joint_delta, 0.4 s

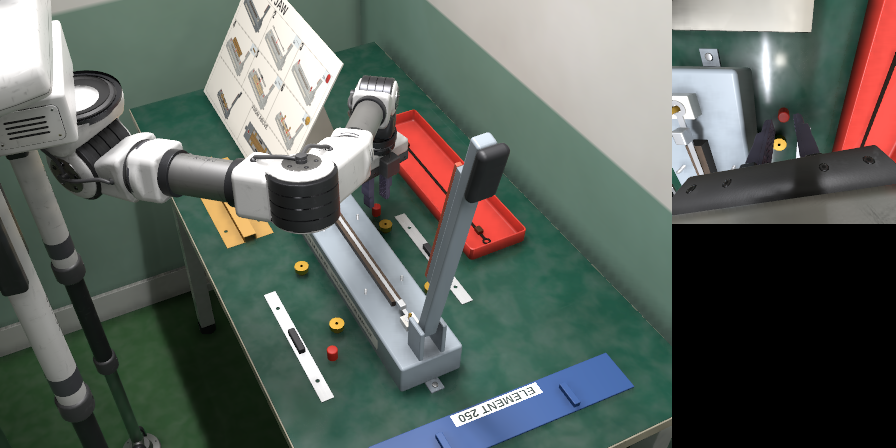R joints 46 99 -101 110 -86 76 129, 707 62 46, 0 0 -100, 92 40 0, 28. Torso joints 574. Base. Camera 359 -1028 1055, 17 71 -69, 96 -27 -3

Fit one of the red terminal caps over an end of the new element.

R496488482497483488503500
